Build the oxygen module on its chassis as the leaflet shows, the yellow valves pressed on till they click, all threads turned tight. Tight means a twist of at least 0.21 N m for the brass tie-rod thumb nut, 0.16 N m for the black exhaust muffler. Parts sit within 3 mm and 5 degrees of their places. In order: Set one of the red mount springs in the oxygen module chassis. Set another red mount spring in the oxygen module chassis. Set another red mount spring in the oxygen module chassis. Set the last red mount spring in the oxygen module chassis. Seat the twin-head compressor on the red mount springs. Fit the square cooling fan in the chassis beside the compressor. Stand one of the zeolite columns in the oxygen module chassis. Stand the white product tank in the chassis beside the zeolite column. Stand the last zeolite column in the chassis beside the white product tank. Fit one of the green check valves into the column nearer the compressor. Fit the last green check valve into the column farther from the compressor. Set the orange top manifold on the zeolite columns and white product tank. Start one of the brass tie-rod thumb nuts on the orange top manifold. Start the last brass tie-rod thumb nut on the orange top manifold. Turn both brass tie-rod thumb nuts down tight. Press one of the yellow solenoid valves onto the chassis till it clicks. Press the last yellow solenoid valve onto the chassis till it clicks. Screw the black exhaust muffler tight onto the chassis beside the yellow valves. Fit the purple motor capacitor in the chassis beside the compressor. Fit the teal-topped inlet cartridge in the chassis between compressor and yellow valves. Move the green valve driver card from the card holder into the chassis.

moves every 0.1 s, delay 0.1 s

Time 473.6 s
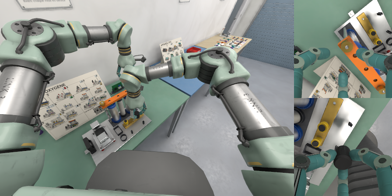C546 R486615340500600500567500426024t500479646i518510646m483509647e552539326 L467585377500600500565500424050t500533647i528483647m471484647e418520322

R506526543 L442492477500472500500
R505527535 L441492477500472500500
R504526527 L442492477499472500500
R503523516501499501500 L441492477499472500500
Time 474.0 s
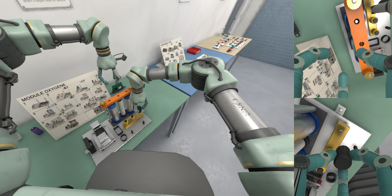C546 R487625356500600500568500426024t500479646i518510646m483509647e549548327 L445582369501600501588500452050t500533647i528483647m471484647e398519312

R502519507 L442492477499472501500
R502512501 L442492477500473501500
L442491477500473501500
L442492477500472500500
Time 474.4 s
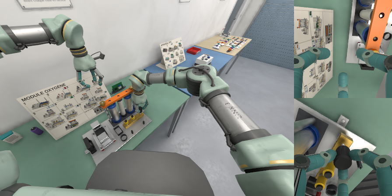C546 R488632359499600500568501427024t500479646i518510646m483509647e549552327 L423580361500600501599500486050t500533647i528483647m471484647e383520299

Ri483490491 L442492478500472500500
L441492478500472500500
L441492478499473501500
L442492478499473501500
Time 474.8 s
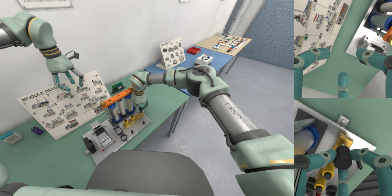C546 R488632359499600501568501427024t500479646i518510646m484509647e549552327 L400577354501600501597499523050t500533647i528483647m471484647e372523286

L442492478500473501500
L442492478500472501500e484514476
L442492477500472500500e486514479
L442492477500472500500e488515482
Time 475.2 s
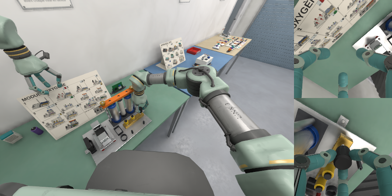C546 R488632359499600501568501427024t500479646i518510646m484509647e549552327 L378575346500600501583499556050t500533647i528483647m471484647e365528275

L442491478500472501500e491511485
L442491478499473501500
L442492478499473501500
L442495477500473501500
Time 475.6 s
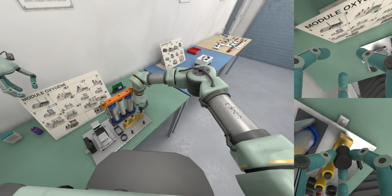C546 R488632359499600501568501427024t500479646i518510646m484509647e549552327 L355572338501600500558499582050t500533647i528483647m471484647e362532269

L442500477500472501500
L445511478500472501500
L451524481499473501500
L463539485500477501500
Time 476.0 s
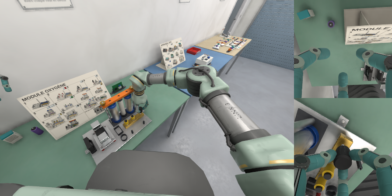C546 R488632359499600501568501427024t500479646i518510646m484509647e549552327 L333575331501600500525499597050t500533647i528483647m471484647e360535267

L475550489500482501500
L487558493500489501500
L495560496
L500561498
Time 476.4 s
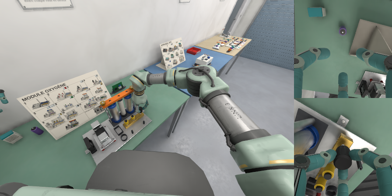C546 R488632359499600500568501427024t500479646i518510646m484509647e549552327 L324595327500600500504500600050t500533647i528483647m471484647e359544265

L502561499
L502560498501500500500
L502556498
L502548498
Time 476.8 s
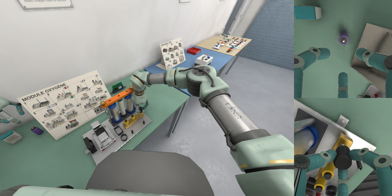C546 R488632359499600501568501427024t500479646i518510646m484509647e549552327 L324618327500600499503501600050t500533647i528483647m471484647e358550266

L502537499
L502521499
L502507499
hold
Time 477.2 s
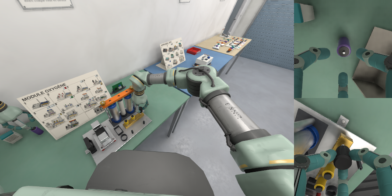C546 R488632359499600500568501427024t500479646i518510646m484509647e549552327 L324632327500600500503500600050t500533647i528483647m471484647e359553268

hold
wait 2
L502497499
L503497499
hold
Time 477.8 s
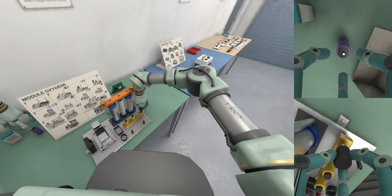C546 R488632359499600501568501427024t500479646i518510646m484509647e549552327 L324631327500600500503500600050t500533647i528483647m471484647e359553268

hold
hold
R501500498 L502503498
R501501498 L503509498
R501502498 L503515498
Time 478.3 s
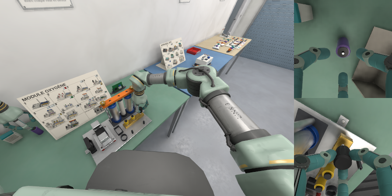C546 R488633359499600500568501427024t500479646i518510646m484509647e549552327 L324632328500600500504500600050t500533647i528483647m471484647e359553268

R501502499 L502517499
R501504499 L501518498
R501505499 L501517498t500496500i496502500m504502500
R502506499 L502513498t500495500i495503500
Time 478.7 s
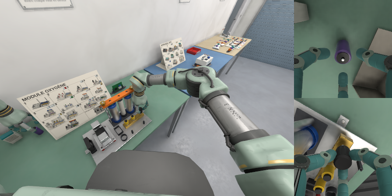C546 R488634359499600500568501427024t500479646i518510646m484509647e549554327 L324640327500600500504500600050t500533647i528484647m472484647e360556271

R502506499 L502509499t500495500m504502500
L502504499t500495500i495503500m504502500
R501501498 Lt500495500i495503500m504502500
Lt500495500i495503500m504502500
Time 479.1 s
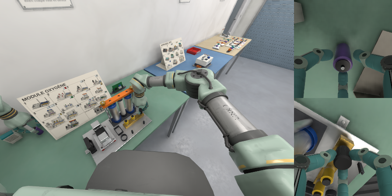C546 R488636359499600501568501427024t500479646i518510646m483509647e549555327 L325644328500600500503500600037t500526647i522487647m477486647e361557272

Lt500495500i495503500m504503500
Lt500495500i495503500m504503500
Lt500501500i500501499m504503500
Lt500496498i495504497m504502498
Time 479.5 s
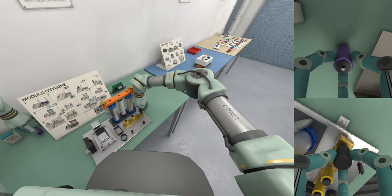C546 R488636359499600501568501427024t500479646i518510646m483509647e549555327 L325644328500600500504500600029t500522647i519489648m480489647e360557272

Lt500490496i487508494m511506495
Lt500487495i484509493m513507494
Lm512507494
hold
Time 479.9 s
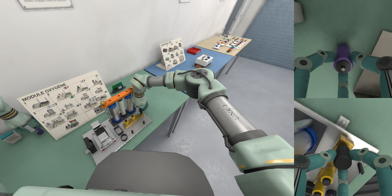C546 R488636359499600501568501427024t500479646i518510646m483509647e549555327 L325644328500600500504500600026t500521647i518489647m481489646e361557272

R502500498500504500500
R502500498500522501500 Li486509493m513507494
R501500498500542503500t500515492i483492491
R501500498500556504500
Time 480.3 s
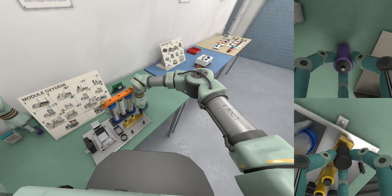C546 R488636359498600501556502417024t500479646i518510646m484509647e550556327 L325644328500600500504500600026t500521647i518489647m481490646e361557272

R501500498500560505500
R501500499499561505500
R501499499498561505500
R501499499497560504500
